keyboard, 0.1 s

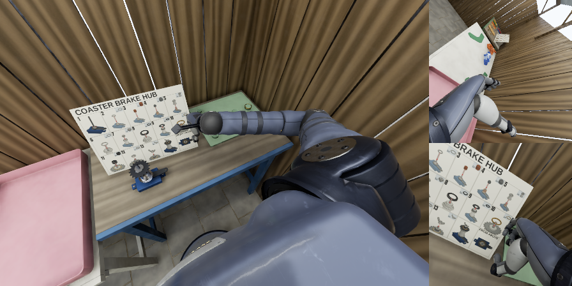R -99 530 432, -21 98 7, -34 -14 93, 29, tips 16 16 108, 16 77 107, 7 44 74, -10 40 66, -22 39 60. L -610 179 7, -60 -7 80, 75 -40 53, 96, tips 15 12 123, 21 -106 124, 4 -106 125, -13 -107 122, -28 -104 102. Base. Head -36 55. Camera 1518, 0 82 58, 100 0 0

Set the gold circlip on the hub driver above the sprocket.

R> d15 f3 w13 e4 j2 z2
